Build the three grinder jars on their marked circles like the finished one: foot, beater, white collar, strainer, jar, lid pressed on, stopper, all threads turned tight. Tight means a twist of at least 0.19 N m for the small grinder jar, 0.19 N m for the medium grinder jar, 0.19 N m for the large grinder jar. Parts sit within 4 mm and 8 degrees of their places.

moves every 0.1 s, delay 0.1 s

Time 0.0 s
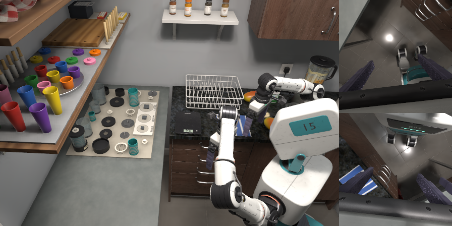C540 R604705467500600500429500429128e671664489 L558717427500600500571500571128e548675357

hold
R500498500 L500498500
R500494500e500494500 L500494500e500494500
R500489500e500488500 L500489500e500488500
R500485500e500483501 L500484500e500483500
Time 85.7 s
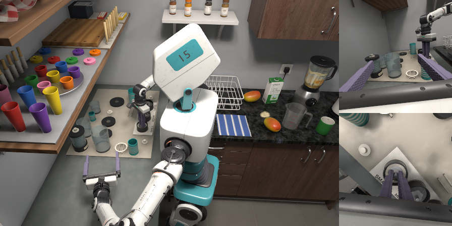C540 R459764535500600501437500578014e511680585 L421731444480500598598500520128e471688328

R494475491e493485496
R488479482500500500512
R480489472
R475498465
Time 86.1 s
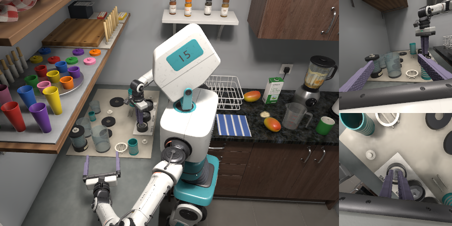C540 R455754529499600501437499578014e508675583 L421731444480500598598500520128e471688328

R474506462
R474510461
R474512462
R474513463
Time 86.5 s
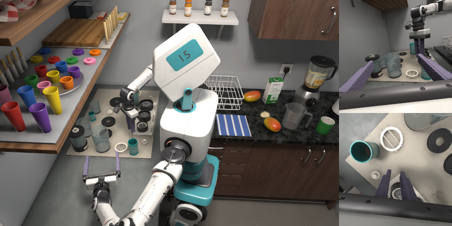C540 R443757512500600501437499578026e490676572 L421731444480500598598500520128e471688328

R476514465
R478515468e475507470
R483515475
R489513483499500501500
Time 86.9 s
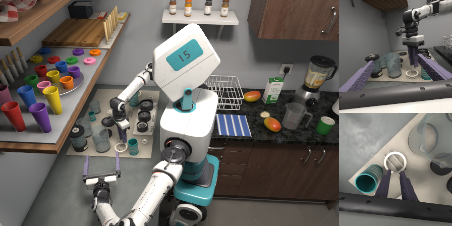C540 R433764497500600501437500578026e476679558 L421731444480500598598500520128e471688328

R495508493
hold
R500500500
hold
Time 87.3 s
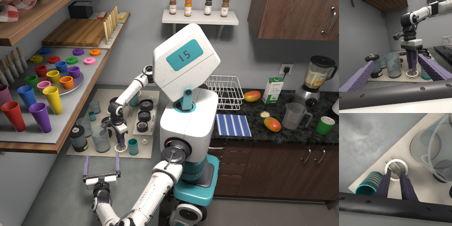C540 R431766494500600500438500578026e474681554 L421731444480500598598500520128e471688328

R499501500
R498506501500501500500
R497511501500502500500
R498513500
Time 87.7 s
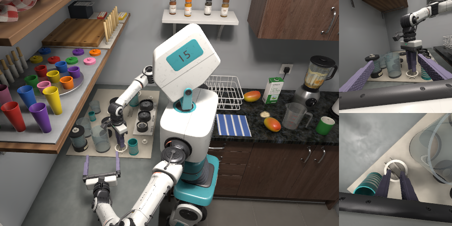C540 R431768494500600500438500579026e473682553 L421731444480500598598500520128e471688328

R499512500
R500509500
R500506500500500500512
R500503500500499500500
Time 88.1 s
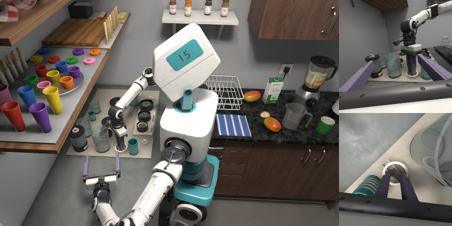C540 R430773494500600500439500579026e473685553 L421731444480500598598500520128e471688328

R500501500500498500500
hold
hold
hold
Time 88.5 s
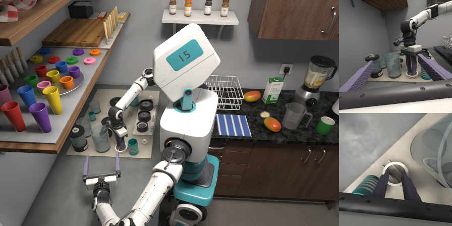C540 R430773494500600500438500578035e473685553 L421731444480500598598500520128e471688328

hold
hold
R502487503
R504474509
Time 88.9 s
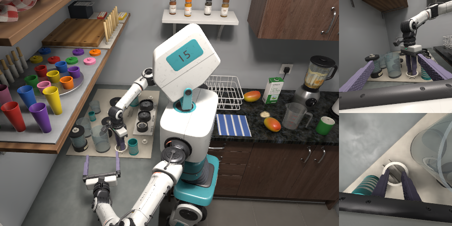C540 R431773494500600500438500578035e473685553 L421731444480500598598500520128e471688328

R509471522
R516474536
R520479543
R520484545
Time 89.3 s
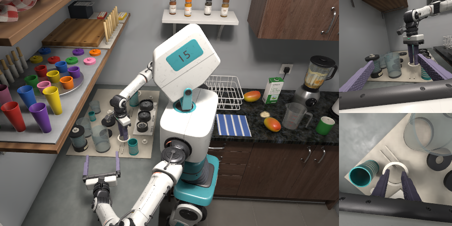C540 R435761506499600500438499578035e480679562 L421731444480500598598500520128e471688328

R521488546e536492531
R521491547e539493529
R521492547e540497526
R522493547e541501523
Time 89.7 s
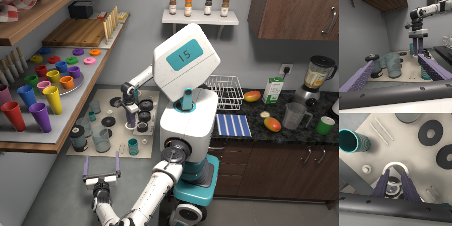C540 R445756527499600500438500578035e496676577 L421731444480500598598500520128e471688328

R521494547e542501520
R522497548e543503517
R520500546e539506513
R519504542e534506509
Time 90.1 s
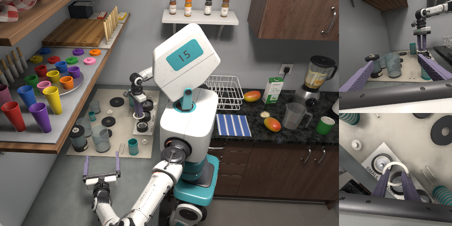C540 R454753548499600500438500578035e516676587 L421731444480500598598500520128e471688328

R514511532
R509516521
R504514510
R501508502
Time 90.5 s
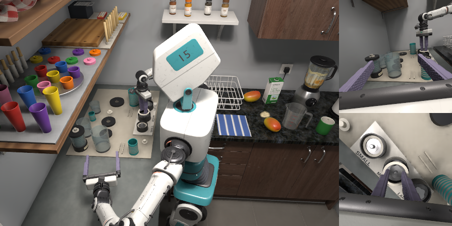C540 R459759561500600500438500578035e528679590 L421731444480500598598500520128e471688328

R500504499
hold
hold
hold
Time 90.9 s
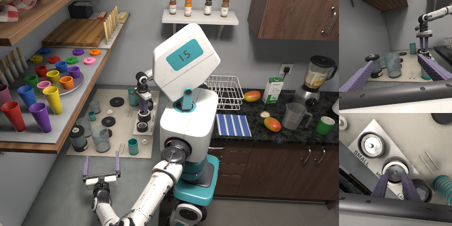C540 R459760561500600500438500578035e528680590 L421731444480500598598500520128e471688328

R500503500
R500507500
R500509500
R500509500
